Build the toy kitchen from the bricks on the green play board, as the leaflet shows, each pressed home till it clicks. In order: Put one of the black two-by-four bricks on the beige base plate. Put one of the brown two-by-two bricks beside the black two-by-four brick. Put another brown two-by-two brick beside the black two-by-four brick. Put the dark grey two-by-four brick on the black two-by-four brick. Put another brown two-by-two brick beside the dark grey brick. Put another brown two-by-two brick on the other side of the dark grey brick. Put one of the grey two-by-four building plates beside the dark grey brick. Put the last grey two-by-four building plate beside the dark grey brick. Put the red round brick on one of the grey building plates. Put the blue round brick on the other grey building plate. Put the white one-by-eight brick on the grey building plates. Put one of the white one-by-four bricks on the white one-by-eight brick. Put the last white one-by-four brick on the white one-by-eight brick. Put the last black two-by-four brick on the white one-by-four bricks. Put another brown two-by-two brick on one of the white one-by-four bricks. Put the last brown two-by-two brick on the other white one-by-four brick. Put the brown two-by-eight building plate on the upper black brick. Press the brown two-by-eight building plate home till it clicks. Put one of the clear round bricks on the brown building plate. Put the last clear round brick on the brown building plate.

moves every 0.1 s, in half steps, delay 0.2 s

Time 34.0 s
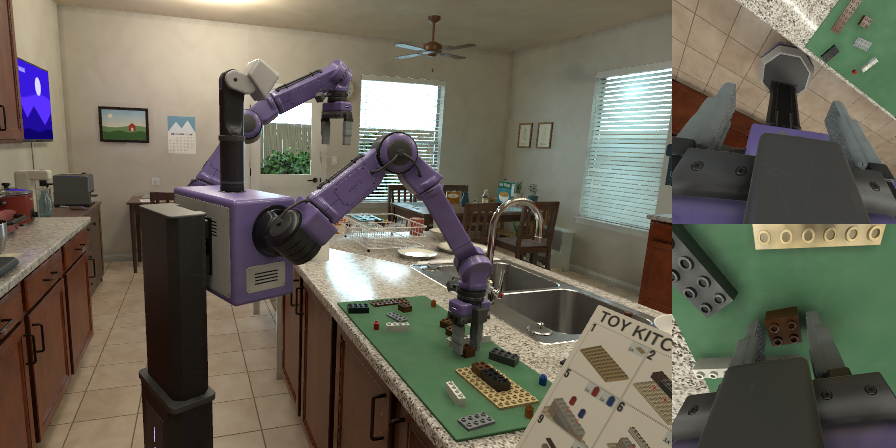C510 R584623516500600500411500455044e532502511 L498499629500600500567500425094e429487608

R500500500500500500490
R499496498500500500490
R500476496500500500490
R501456486
R510442453500504500500
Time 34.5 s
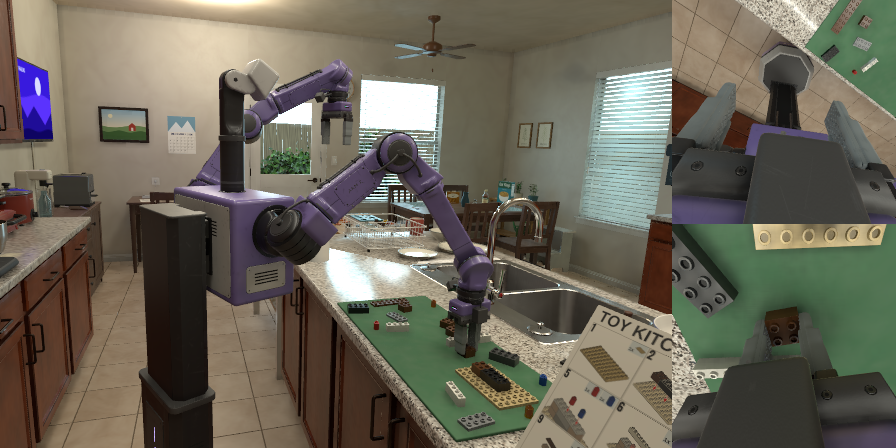C510 R584622516500600500411500455030e531502511 L498499629500600500567500425094e429487608

R516444412500508500500
R522458376500512500500
R525474356500512500500
R529486347500514500500
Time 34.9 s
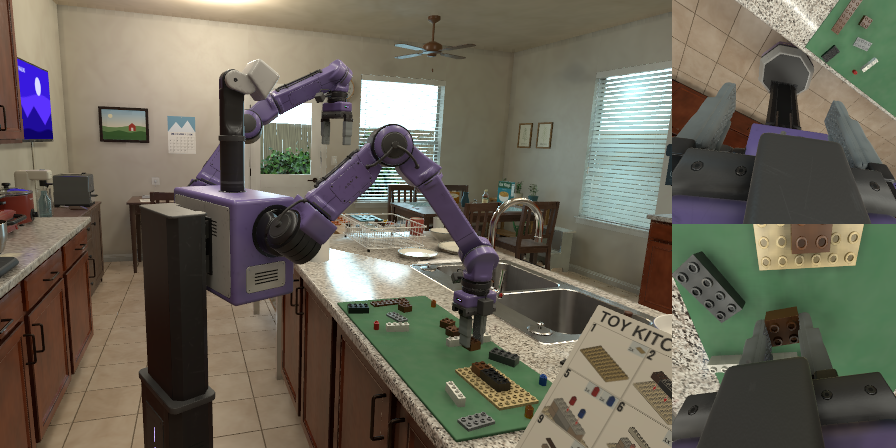C510 R585614509501600500410501456030e529498508 L498499629500600500567499425094e429487608

R528492345498514501500
R526494350498514501500e514520420
R523498364498512501500
R517508390498510501500
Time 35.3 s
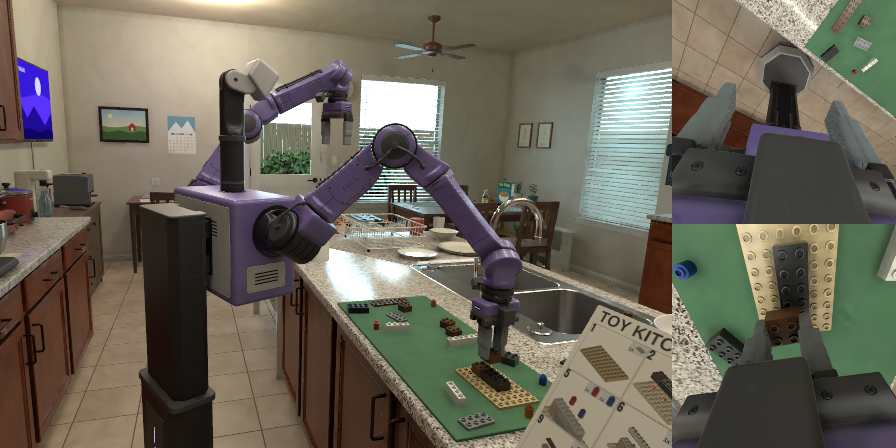C510 R590612486500600501407500463030e530498496 L498499629500600500567500425094e429487608

R513518419
R509518451500504500500
hold
R502504492499502498500
